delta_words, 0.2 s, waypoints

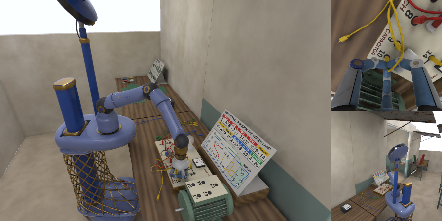R 81 828 741, 0 100 1, 93 0 37, 1, tips 0 -8 133, 9 5 133, -7 4 133. Base. Camera 909, 0 48 88, 100 -1 0

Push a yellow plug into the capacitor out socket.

R down 16 tipaway 0 open 3t500515489i481489484m518489483 B500500500
